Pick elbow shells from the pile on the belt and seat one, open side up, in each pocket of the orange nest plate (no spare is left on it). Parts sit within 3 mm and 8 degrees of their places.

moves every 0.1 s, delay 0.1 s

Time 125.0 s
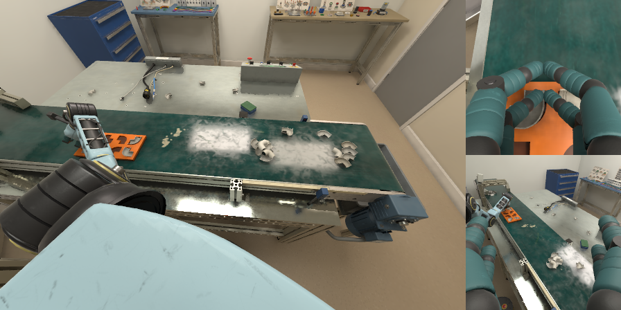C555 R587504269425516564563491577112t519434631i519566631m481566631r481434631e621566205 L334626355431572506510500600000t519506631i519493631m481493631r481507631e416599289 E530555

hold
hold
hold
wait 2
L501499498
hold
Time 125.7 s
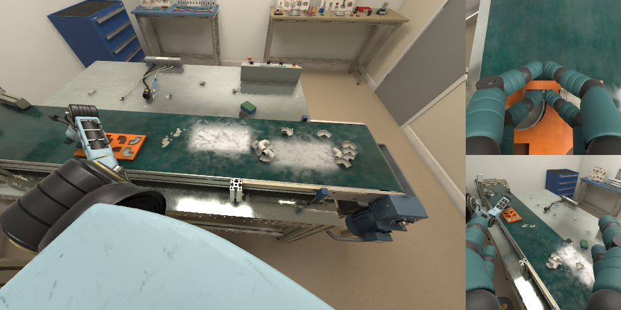C555 R587504269425516564563491577112t519434631i519566631m481566631r481434631e621566205 L334627355431572506510500600000t519506631i519493630m481493631r481508631e416599289 E530555

hold
hold
hold
hold
Lt500500499i500502499m500504498r500496498
L500496499t500507500i500495500m500497499r500502499
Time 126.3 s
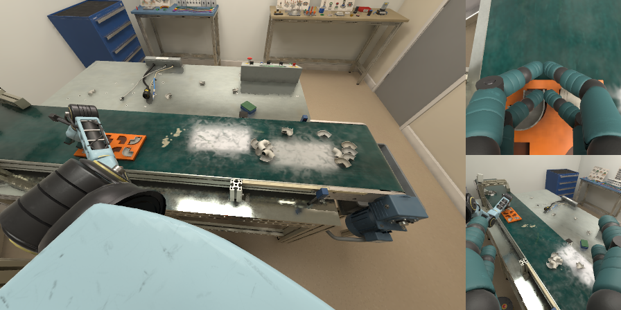C555 R587504269425516564563491577112t519434631i519566631m481566631r481434631e621566205 L335627354431572506510500600000t519506631i519493630m481493631r481508631e416599289 E530555

L500487498500501500500t500515501i500487501m500489500r500510500
L503477499500503500500t500517501i500484501m500486500r500513500
L515468500500509500500t500512500e500505490
L531464501500516500500t500505500i500493500e504511483
L552469502500523500500i500498500e512519474
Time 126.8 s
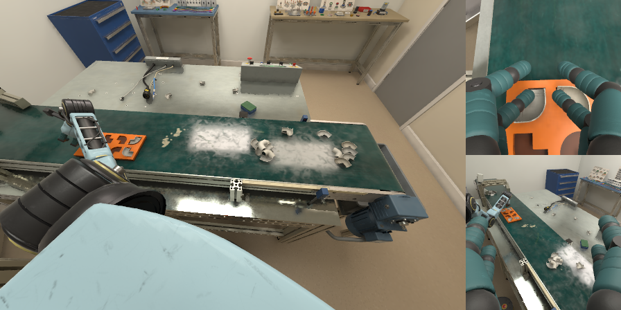C555 R587504269425516564563491577112t519434631i519566631m481566631r481434631e621566205 L337619355431572511516500599029t519523631i519478631m481481631r481519631e416600288 E530555

L568478503500527500500t500499500e519523470
L578489503500530500500i500501500e523524467
L582496504500530499500e523521466
L583499504500530499500e521517468
L583500504499530499500t500499500e519513470
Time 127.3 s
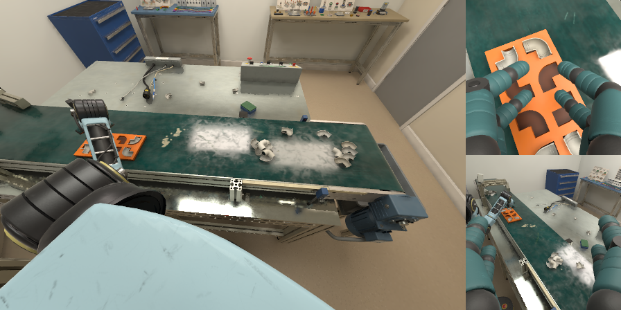C555 R587504269425516564563491577112t519434631i519566631m481566631r481434631e621566205 L363612357438571534549500587029t519522631i519478631m481479631r481521631e423609276 E530555

L583501506499531499500i500501500e516510474
L583501508499531499500e513507479
L583501512500531498500e510505485
L582500515500531498500e507503492
L582500518500531498500e505502500
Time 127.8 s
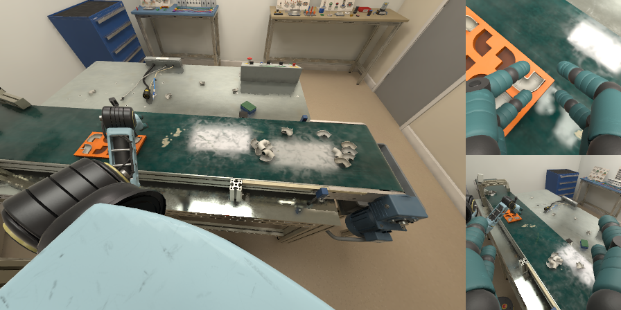C555 R587504269425516564563491577112t519434631i519566631m481566631r481434631e620566205 L402612361461571558584501555027t519521631i519479631m481479631r481521631e430613265 E530555

L582500519500531499500e504501505
L582500517500531499500e504500509
L583500515500531499500e503500512
L583501510500531499500e504500513
L583501506500531499500e504500513
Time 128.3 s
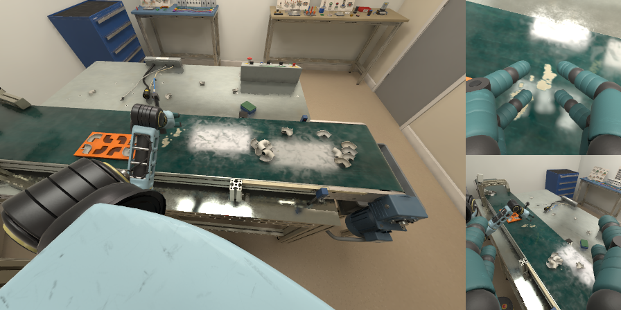C555 R587504269425516564563491577112t519434631i519566631m481566631r481434631e620566205 L437612369489572569599501514027t519521631i519479631m481479631r481521631e431613267 E530555

L584502500500532498500e506500513
L584503495499532498500e506500513
L583505491500532499500e508500513
L582507489500531499500e509500513
L582509488500531499500e512499516
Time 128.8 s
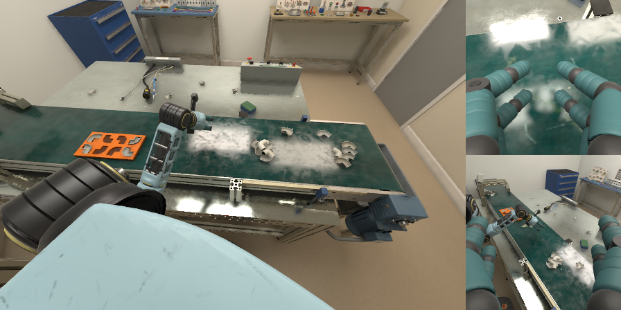C555 R587504269425516564563491577112t519434631i519566631m481566631r481434631e620566205 L473613368520572566596501470027t519521631i519479631m481479631r481521631e434613272 E530555

L583511489499531499500e515499520
L583512492499531499500e518497525
L581512495500531499500
L575511498500529499500
L566510500500526499500
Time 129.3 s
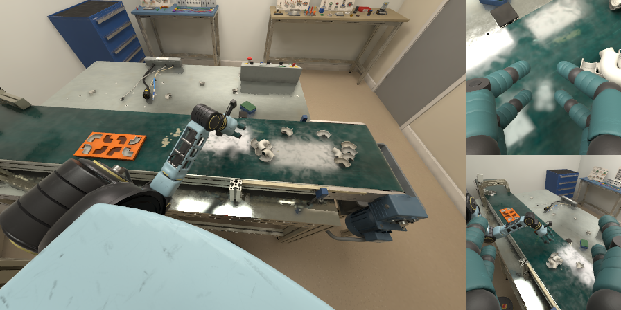C555 R587505269425516564563491577112t519434631i519566631m481566631r481434631e620566205 L508618365546573551574501433027t519521631i519479631m481479631r481521631e440613281 E530555

L552508500500520499500
L537505500500515499500
L521503499
hold
hold
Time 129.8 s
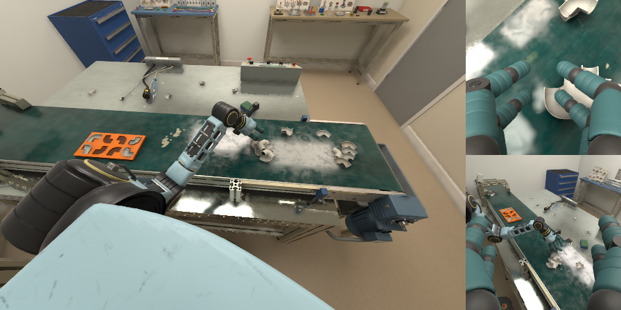C555 R586505269425516564563491577112t519434631i519566631m481566631r481434631e620566205 L526621365557573539556500417027t519521631i519479631m481479631r481521631e449610290 E530555

hold
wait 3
L498500500
hold
hold
L499500500
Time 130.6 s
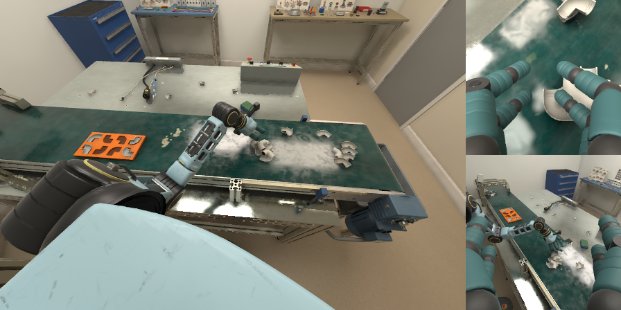C555 R586505269425516564563491577112t519434631i519566631m481566631r481434631e620566205 L527621365557573538556500417027t519521631i519479631m481479631r481521631e449610290 E530555

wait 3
L499504500t500494500i500506500m500505500r500495500
L499509500500500499500
L499515500500499499500r500495500
L500517499t500495500i500506500m500505500r500495500
L500516499t500498500i500502500m500501500r500498500
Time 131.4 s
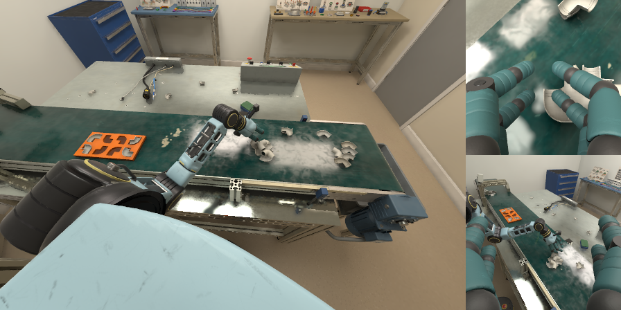C555 R586505269425516564563491577112t519434631i519566631m481566631r481434631e620566205 L527623365557573538556500417018t519517631i519483631m481483631r481518631e449611289 E530555

L499514499t500495498i500507497m500506498r500494498
L499511499t500499500i500502500m500502500r500497500
L499508500t500497499i500505499m500504499r500495499
Lt500495498i500508497m500507497r500492497
Lt500500501i500499501m500500501r500501501
